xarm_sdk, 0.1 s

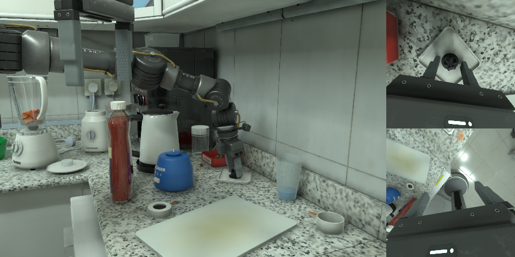R 527 -20 381, 0 0 -100, 0 -100 0, 110. L 599 667 26, 17 14 -98, 61 -79 0, 50. Base. Camera 771 -411 397, -28 94 -20, 96 29 0
right.set_servo_cartesian([526.8, -20.0, 381.0, 180.0, 0.0, 0.0])
right.set_gripper_position(850)
left.set_servo_cartesian([599.0, 666.8, 26.1, -179.8, -12.7, 37.9])
left.set_gripper_position(385)
base.move(0.0, 0.0, 0.0)

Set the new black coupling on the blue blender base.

right.set_servo_cartesian([526.5, -19.8, 381.2, 180.0, 0.0, 0.0])
left.set_servo_cartesian([598.7, 667.9, 25.0, -179.8, -12.8, 37.9])
